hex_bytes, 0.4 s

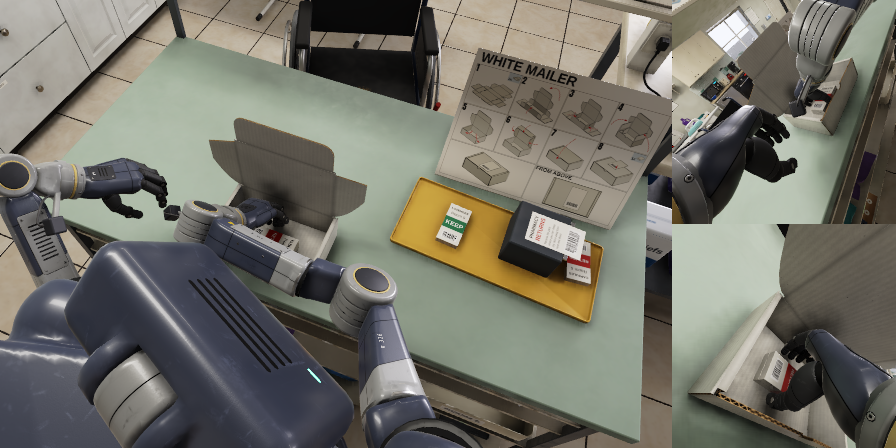R -124 872 523, 24 97 -5, 38 -5 92, 67, tips 15 6 124, 21 88 125, 4 87 125, -12 88 121, -27 90 109. L -329 758 513, 23 97 12, -85 26 -46, 33, tips 15 -22 124, 21 -71 125, 4 -71 125, -13 -71 122, -27 -73 109. Base. Camera 1753, 3 84 54, 100 -4 0

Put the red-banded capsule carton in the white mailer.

5D87C549A8008008004E48008008008008008008008008008008008008008008008037FD7FF800800800A7E800800800800800800800800800800800800800800800800800800
